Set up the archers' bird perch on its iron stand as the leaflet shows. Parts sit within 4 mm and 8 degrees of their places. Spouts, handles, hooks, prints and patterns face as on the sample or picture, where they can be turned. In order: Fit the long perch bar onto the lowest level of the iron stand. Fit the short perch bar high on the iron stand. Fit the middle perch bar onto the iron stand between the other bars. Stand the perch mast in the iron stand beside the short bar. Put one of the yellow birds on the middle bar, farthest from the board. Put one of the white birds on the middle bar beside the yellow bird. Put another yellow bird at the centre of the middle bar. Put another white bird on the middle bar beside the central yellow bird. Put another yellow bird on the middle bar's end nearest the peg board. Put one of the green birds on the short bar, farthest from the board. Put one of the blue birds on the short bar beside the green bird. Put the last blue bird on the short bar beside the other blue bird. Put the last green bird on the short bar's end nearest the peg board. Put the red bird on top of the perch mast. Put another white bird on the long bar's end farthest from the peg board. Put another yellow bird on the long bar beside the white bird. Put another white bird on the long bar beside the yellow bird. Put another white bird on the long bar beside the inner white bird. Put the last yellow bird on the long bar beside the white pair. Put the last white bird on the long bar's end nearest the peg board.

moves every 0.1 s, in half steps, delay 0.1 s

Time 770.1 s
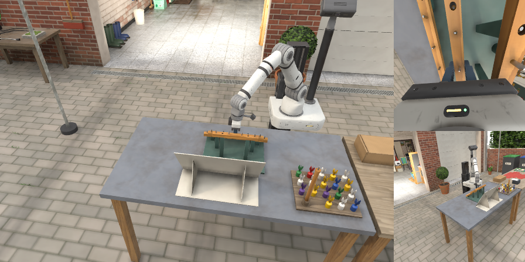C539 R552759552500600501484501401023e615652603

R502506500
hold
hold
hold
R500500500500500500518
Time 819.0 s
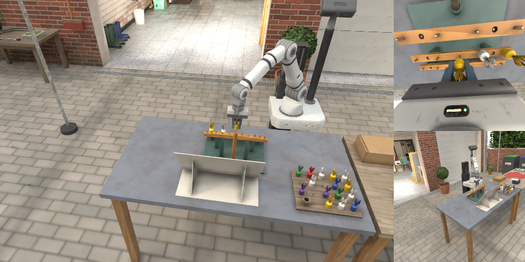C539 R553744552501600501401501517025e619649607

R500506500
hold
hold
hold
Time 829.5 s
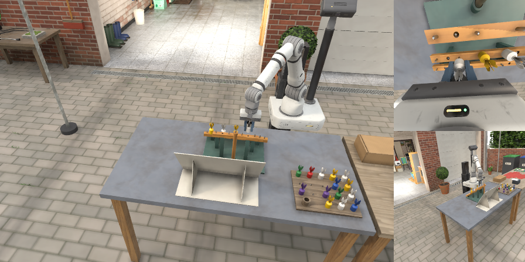C539 R570745549501600501401500517025e628644608

hold
hold
R500516500
R500530498498500498500
R500538498
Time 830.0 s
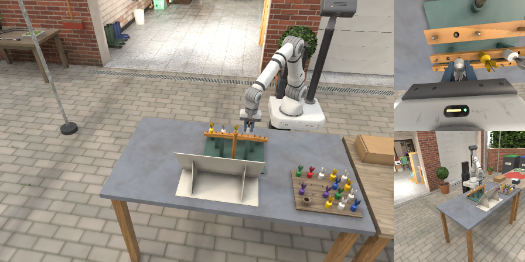C539 R570747549501600501401501517025e627645607

R500532500
R502526500
R500522500
R500512500
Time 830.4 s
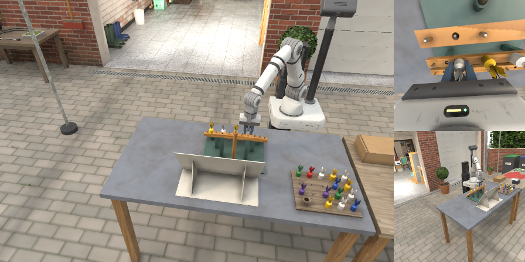C539 R570753549501600500401501517025e626646605

R500504500
hold
hold
R500500500500500500517
hold
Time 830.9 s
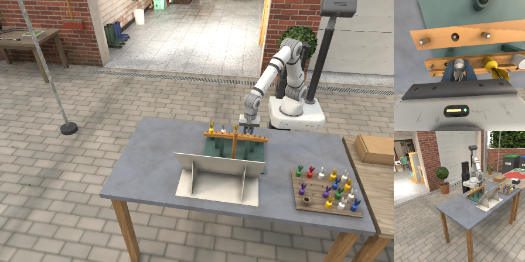C539 R570754549501600500401501517028e625646605

hold
hold
R500500500
hold
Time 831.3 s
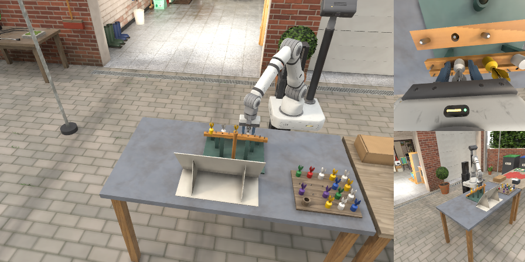C539 R570754549501600500401501517042e625646605

R500498500
R500496500
R500482500
R500462500
R500432500
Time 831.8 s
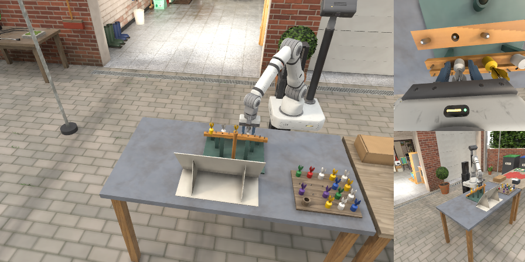C539 R570750549501600500401501517042e626645606

R500406500
R510390494
R528390487
R553408472
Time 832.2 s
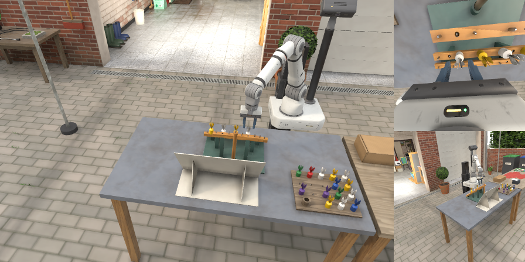C539 R571733548501600500401501517042e632641611

R577436460
R596470451
R604496447500498500500
R606514449
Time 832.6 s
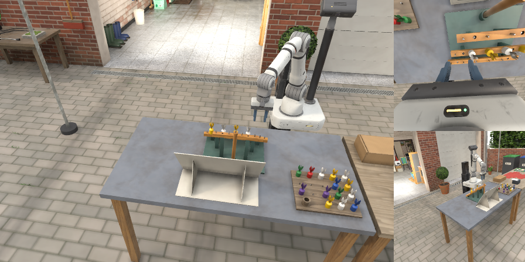C539 R589722538501600500401501516042e641639612

R604524447
R602532447
R602536447
R600536449
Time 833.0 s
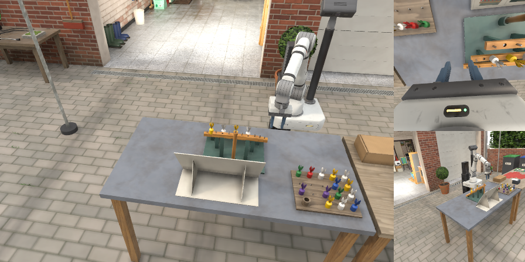C539 R607727529500600501401500516042e646639608

R602536451
R600536449
R602536447
R602534447
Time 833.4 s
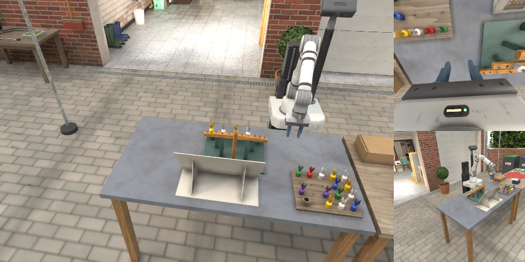C539 R627734518500600501401500516042e651641601

R602536449
R600536449
R600536447
R600536449
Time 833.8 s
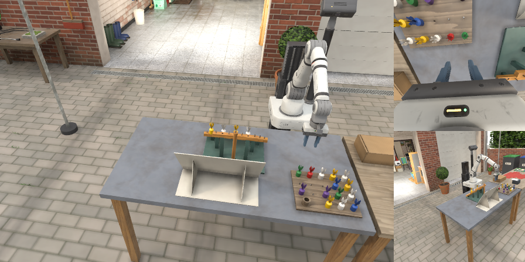C539 R650742506500600501401500516042e657646591

R602536449
R600540449
R596546451500498500500
R577552460
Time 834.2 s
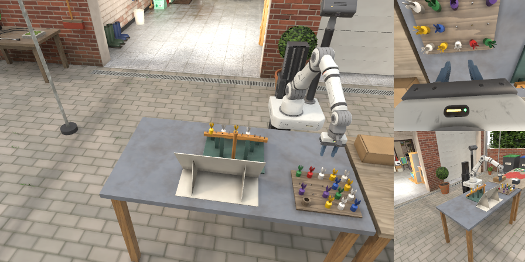C539 R670751496500600501401500516042e665653580

R551556474
R524548487
R508532496
R502516500
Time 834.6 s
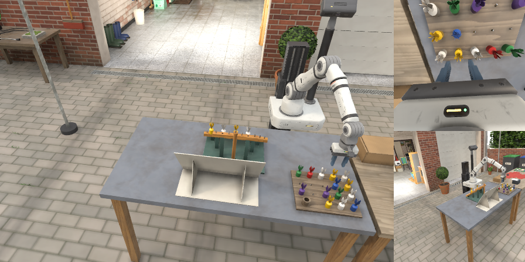C539 R677760492500600501401500515042e669658574

hold
hold
hold
hold
hold
